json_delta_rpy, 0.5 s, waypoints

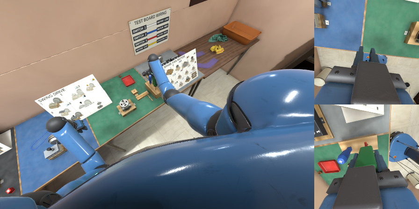R 673 -256 1041, 2 -8 -100, -97 -26 0, 46. L 461 354 1048, 20 5 -98, 21 -98 0, 22. Base. Camera 91 -26 1740, 45 -19 -87, -39 -92 0

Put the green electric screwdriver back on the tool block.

{"right": {"position": {"x": -1.0, "y": 0.5, "z": -32.9}, "rotation": {"roll": -0.2, "pitch": -0.6, "yaw": 0.1}, "grip": 0.39}, "left": {"position": {"x": -0.4, "y": 0.0, "z": 0.1}, "rotation": {"roll": 0.2, "pitch": -0.1, "yaw": 0.0}}, "base": {"forward": 0.5, "left": -0.1, "turn_left": 0.0}}
